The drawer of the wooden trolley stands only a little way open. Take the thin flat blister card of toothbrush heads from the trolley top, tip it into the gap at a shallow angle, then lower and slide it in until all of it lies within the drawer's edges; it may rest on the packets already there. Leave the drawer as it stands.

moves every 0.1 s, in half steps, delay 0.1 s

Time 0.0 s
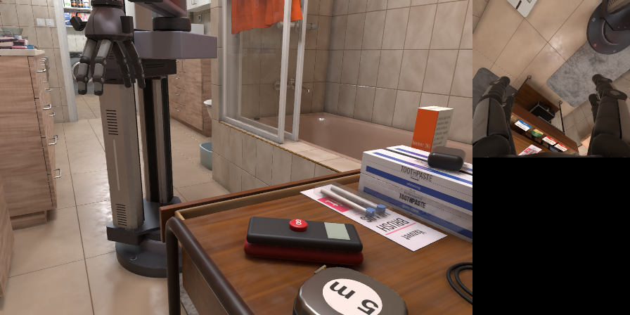C517 R437514430500600500529500596126t518426647i518574647m482574647r482426647e437452455

hold
R505500496500504500500
R515500489500510500500
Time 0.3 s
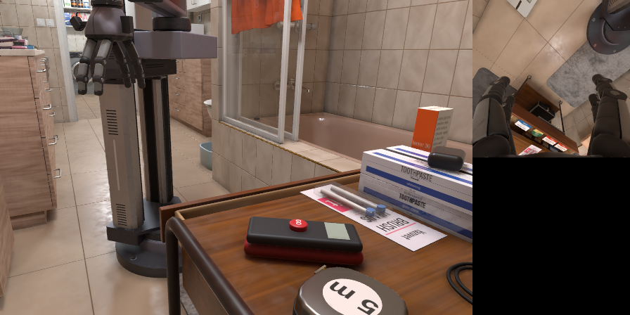C517 R437514430500600500530500595126t518426647i518574647m482574647r482426647e438452455

R535500479500522500500
R555500466500536500500
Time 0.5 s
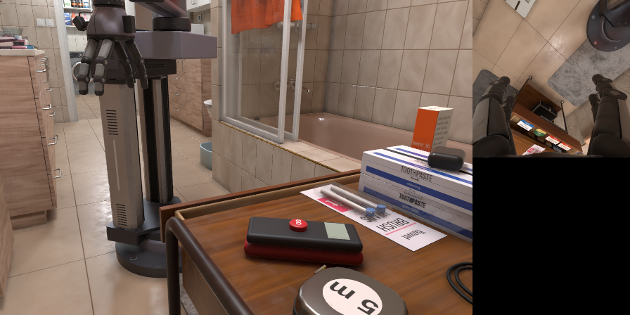C517 R440514428500600500538500593126t518426647i518574647m482574647r482426647e441452453

R577500452500550500500
R596500439500562500500
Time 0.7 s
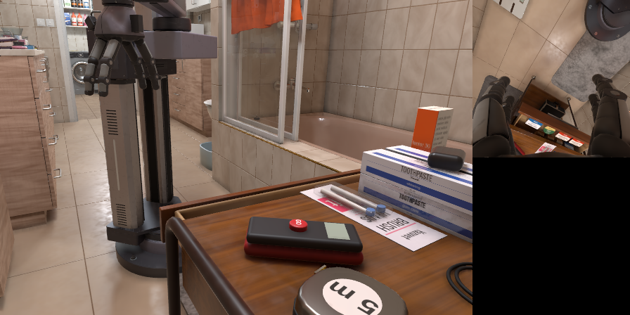C517 R448514423500600500554500584126t518426647i518574647m482574647r482426647e447452448

R608500433500570500500
R614500427500576497500
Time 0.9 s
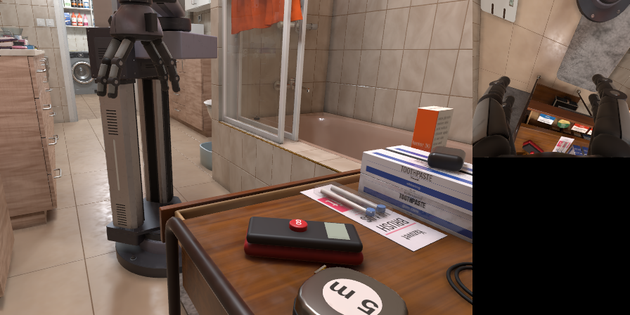C517 R460514416499600500573500568126t518426647i518574647m482574647r482426647e457452440

R617500427500578497500
R616500429500576500500
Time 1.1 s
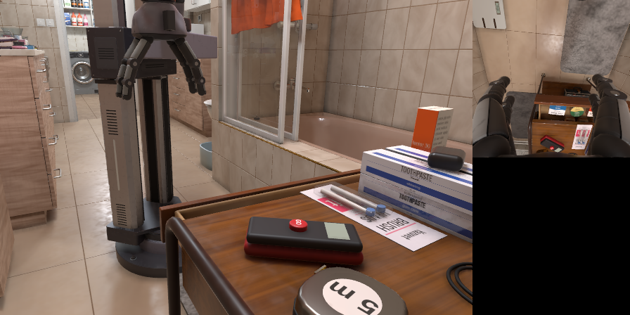C517 R469514409500600500587500550126t518426647i518574647m482574647r482426647e463452436

R614500427500576500500
R618500425498578499500
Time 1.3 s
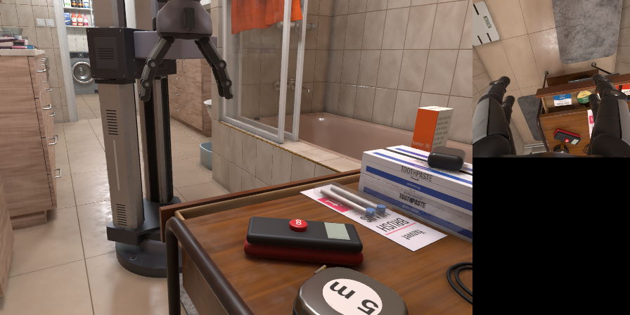C517 R482514402499600500597501524126t518426647i518574647m482574647r482426647e474452428

R613500429498576499500
R614500427498576499500
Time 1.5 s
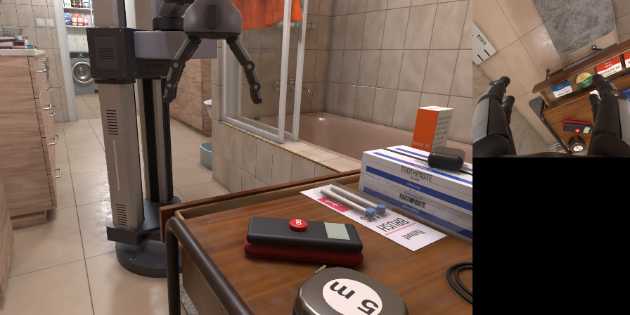C517 R497514392499600500599501489126t518426647i518574647m482574647r482426647e490452416

R616500426500578497500
R614500427500576497500
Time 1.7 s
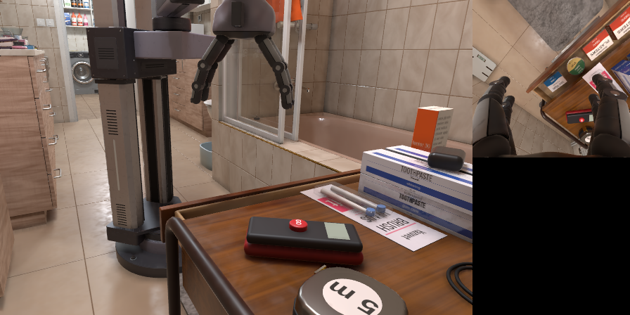C517 R510514383500600500592500461126t518426647i518574647m482574647r482426647e502452407

R615500430500576500500
R612500431500574500500
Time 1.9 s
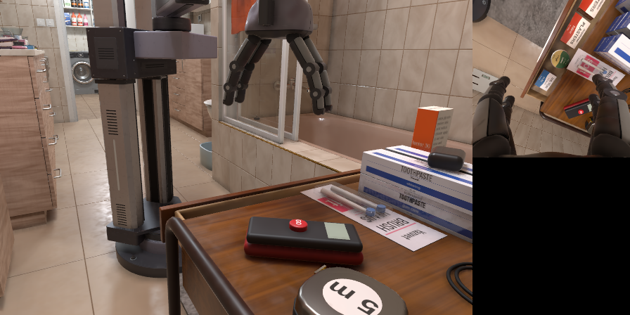C517 R522514376499600500577501437126t518426647i518574647m482574647r482426647e513452399

R600500437498562499500
R581500450498542499500
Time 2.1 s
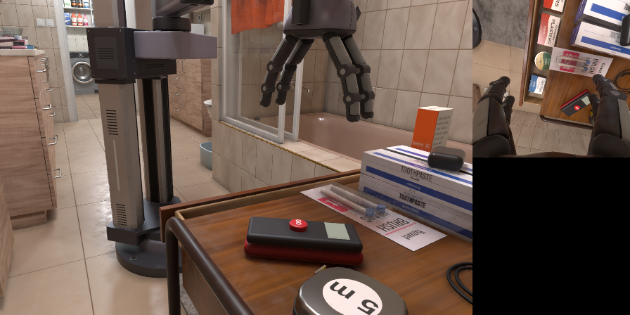C517 R531514370499600500564501423126t518426647i518574647m482574647r482426647e519452394

R560500462498524499500
R538500475
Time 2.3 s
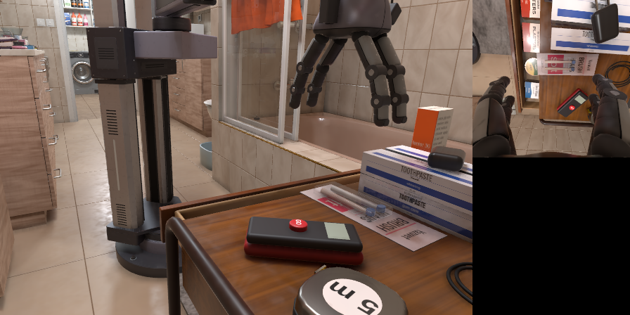C517 R540514364499600500551500414126t518426647i518574647m482574647r482426647e530452387

R518500489501502498500
hold
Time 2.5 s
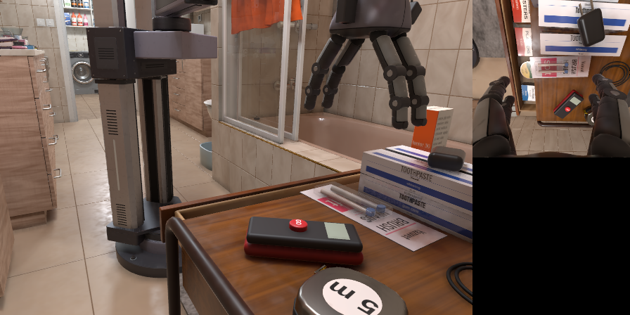C517 R543514362500600500551500414126t518426647i518574647m482574647r482426647e532452385

R501500498
hold
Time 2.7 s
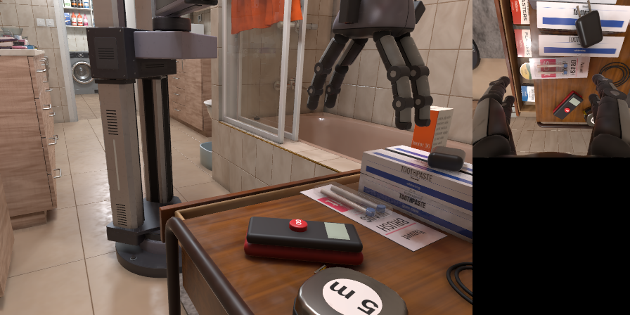C517 R543514362500600500551500414126t518426647i518574647m482574647r482426647e532452385

R500500500
hold
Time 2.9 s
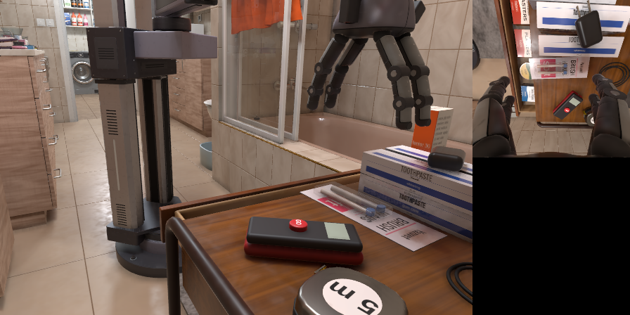C517 R543514362500600500551500414126t518426647i518574647m482574647r482426647e532452385

hold
R500502500
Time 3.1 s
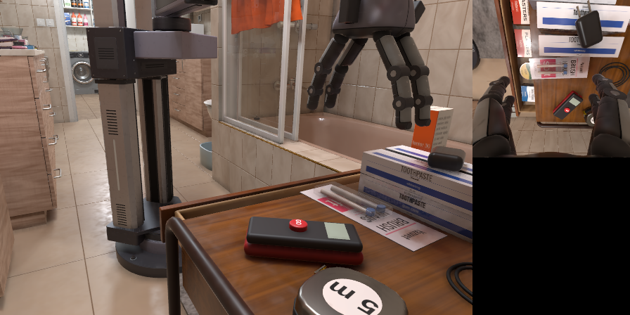C517 R543514362500600500551500414126t518426647i518574647m482574647r482426647e532452385

R500510500e500510503
R500524500e500524503
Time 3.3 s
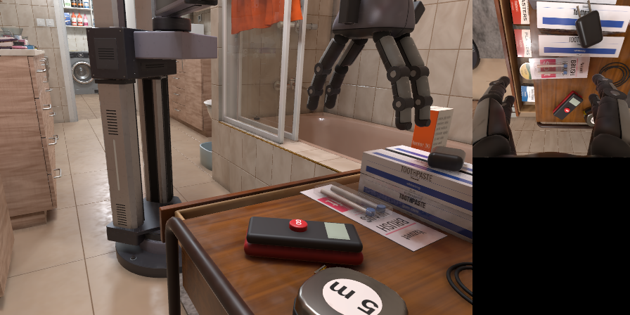C517 R543514362500600500551500414126t518426647i518574647m482574647r482426647e532452385

R500538500e500536503
R500550500e499542502
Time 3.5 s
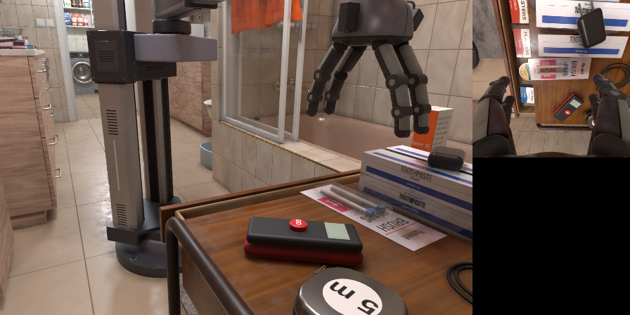C517 R543518362500600500551500414126t518426647i518574647m482574647r482426647e532457385

R500556500e499544502
R500560500e499544502
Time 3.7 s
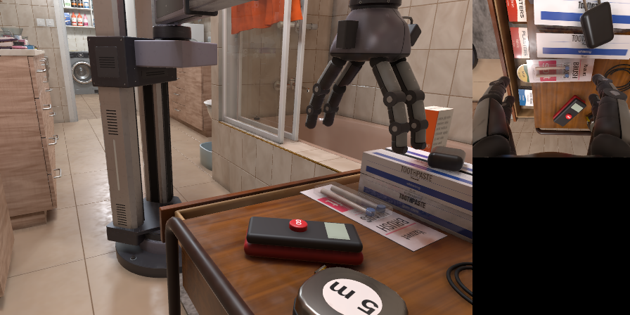C517 R543523362500600500551500414126t518426647i518574647m482574647r482426647e532462385

R500558500e499544502
R500556500e499542502
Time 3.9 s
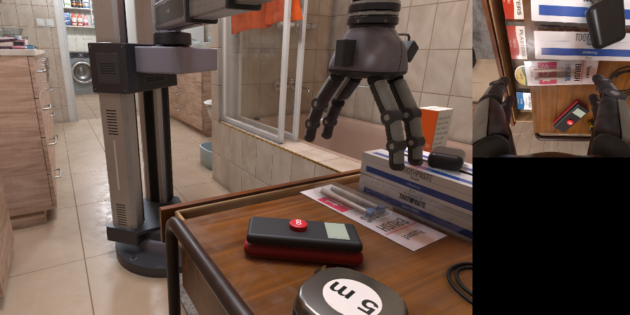C517 R543529362500600500551500414126t518426647i518574647m482574647r482426647e532467385

R500556500e499544502
R500554500e499544502
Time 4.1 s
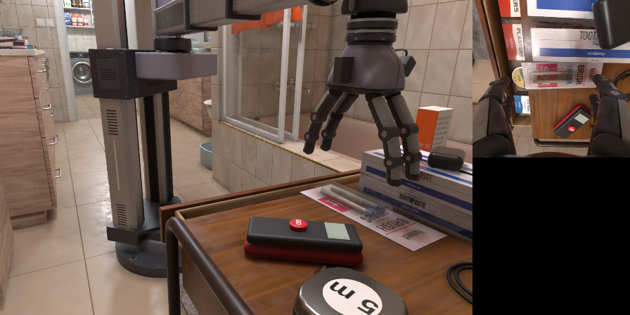C517 R543534362500600500551500414126t518426647i518574647m482574647r482426647e532472385

R500544500e499544502
R500530500e499530502
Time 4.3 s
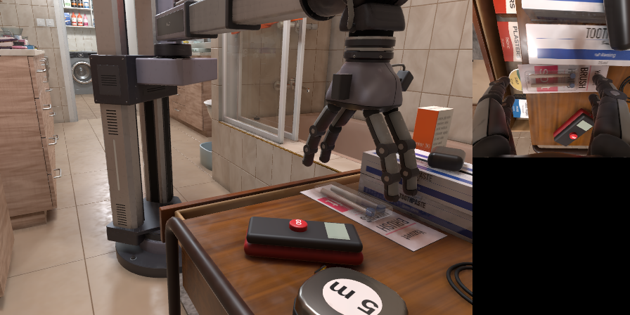C517 R543538362500600500551500414126t518426647i518574647m482574647r482426647e532477385

hold
hold
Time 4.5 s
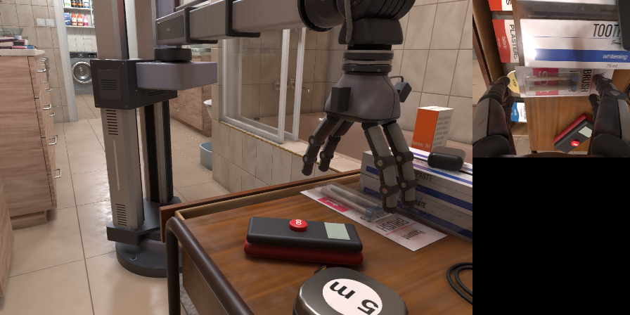C517 R543540362500600500551500414126t518426647i518574647m482574647r482426647e532479385

hold
hold
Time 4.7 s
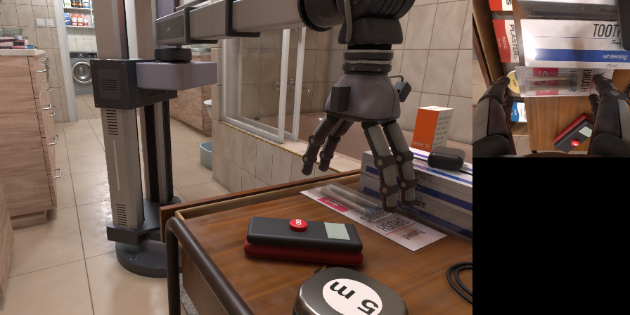C517 R543540362500600500551500414126t518426647i518574647m482574647r482426647e532478385

hold
R500508500e500508503
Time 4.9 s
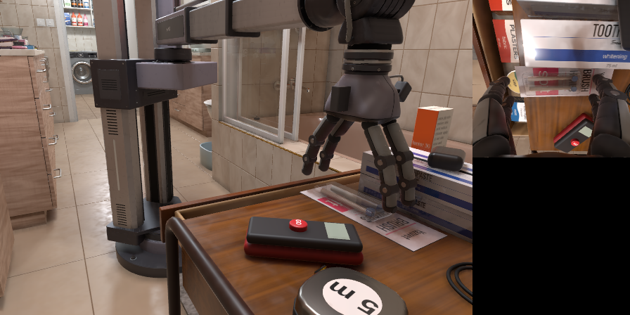C517 R543540362500600500551500414126t518426647i518574647m482574647r482426647e532478385

R500522500e500522503
R500530500e499530502
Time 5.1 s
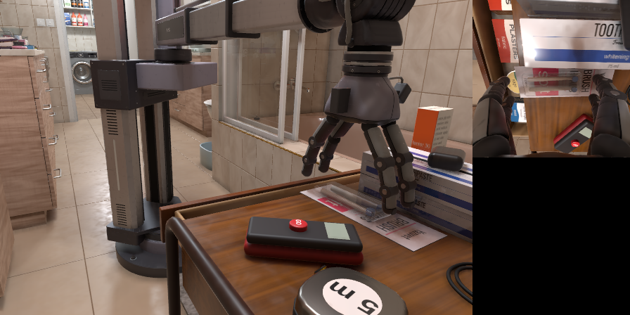C517 R543542362500600500551500414126t518426647i518574647m482574647r482426647e532480385

R500524500e499524502
hold
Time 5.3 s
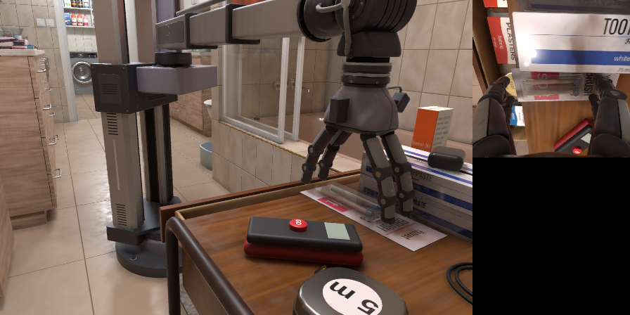C517 R543545362500600500551500414126t518426647i518574647m482574647r482426647e532483385

hold
hold
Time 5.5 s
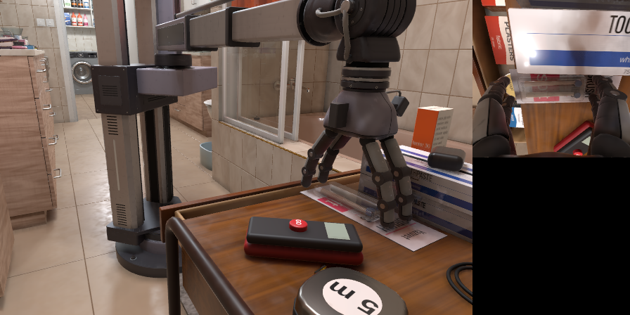C517 R543545362500600500551500414126t518426647i518574647m482574647r482426647e532483385

hold
R501500498t500501500i500499500m500499500r500501500
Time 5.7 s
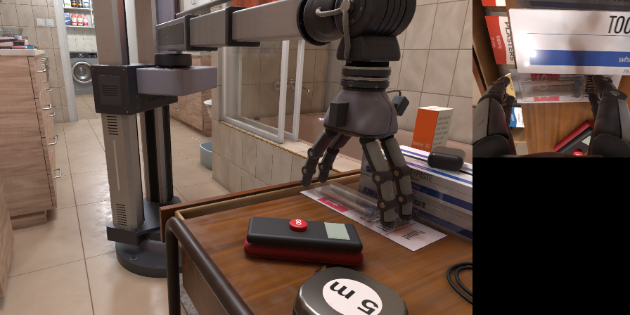C517 R543545362500600500551500414126t518426647i518574647m482574647r482426647e532483385

Rt500507500i500494500m500494500r500506500
R501502498t500512500i500488500m500488500r500512500
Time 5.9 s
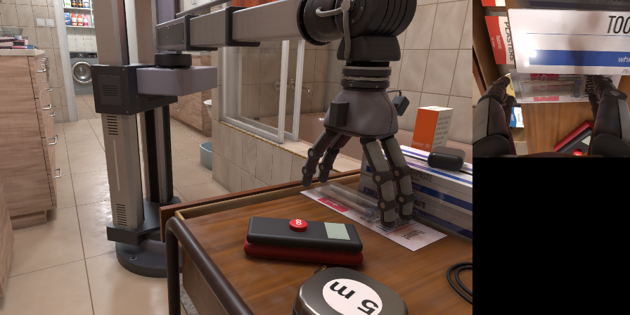C517 R543545362500600500551500414126t518428647i518571647m482571647r482429647e532483385

Rt500511500i500489500m500489500r500511500
Rt500509499i500489499m500489499r500511499
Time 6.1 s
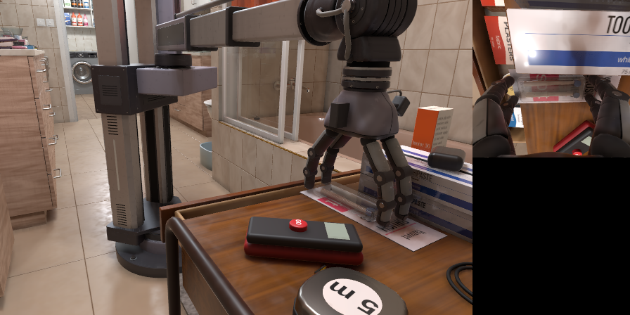C517 R543545362500600500551500414109t518437647i518563647m482563647r482437647e532484385

Rt500506500i500496500m500496500r500504500
Rt500497501i500497501r500503501
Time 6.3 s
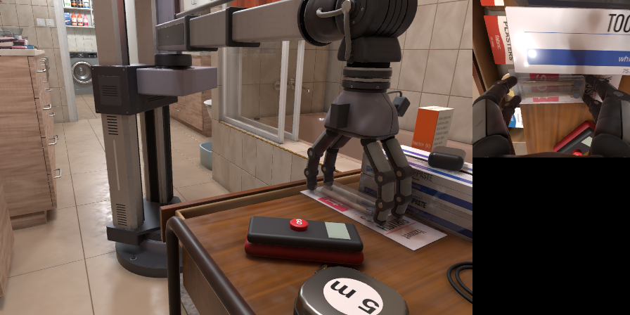C517 R543545362500600500551500414106t518439646i518561646m482561646r482439646e532484385

Rt500501502i500490502m500490502r500510502
Rt500506503i500483503m500483503r500516503
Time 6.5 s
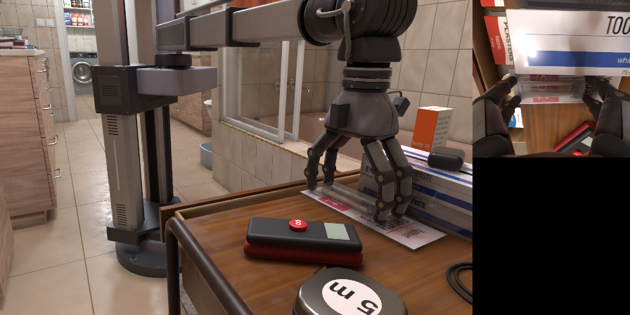C517 R543545362500600500551500414107t518437647i518560647m482561647r482438647e532484385

Ri500484502r500517502
Ri500486502r500518502
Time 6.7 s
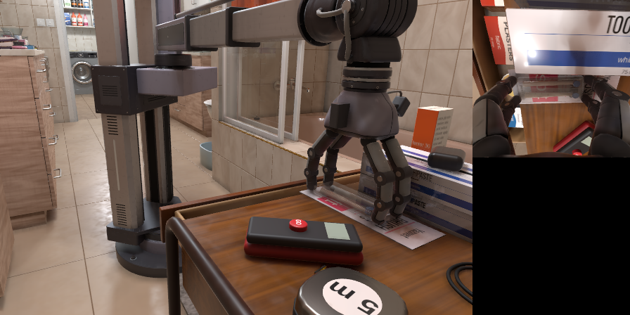C517 R543545362500600500551500414105t518438648i518558648m482559647r482439647e532484384

Rm500487501
hold
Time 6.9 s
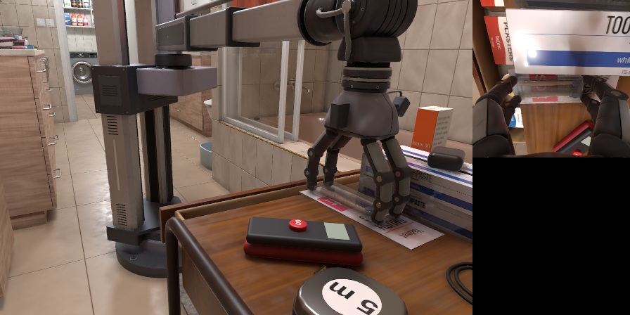C517 R543545362500600501551500414104t518438648i518558648m482558648r482439647e532484384

hold
R500494500
